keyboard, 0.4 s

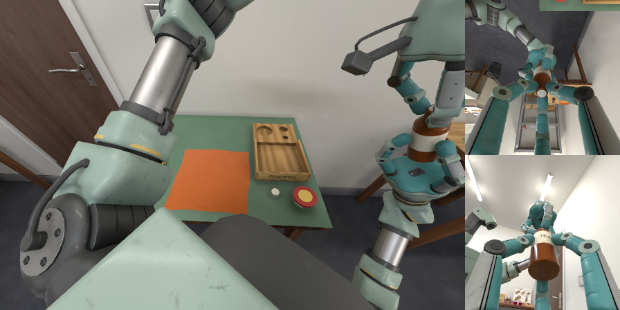R 307 175 194, -49 -87 6, -9 12 99, 31, tips 0 -22 147, 20 12 146, -22 12 146. L 277 122 198, 50 86 -4, -38 26 88, 13, tips 0 14 146, 14 -8 146, -11 -6 146. Base. Head 37 47. Camera 522, 0 73 68, 100 0 0

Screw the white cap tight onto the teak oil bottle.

R> x16 thumb 0 4 -3 index -4 -4 -3 middle 5 -2 -4 L> z5 thumb -1 18 8 index 21 -12 11 middle -22 -12 12
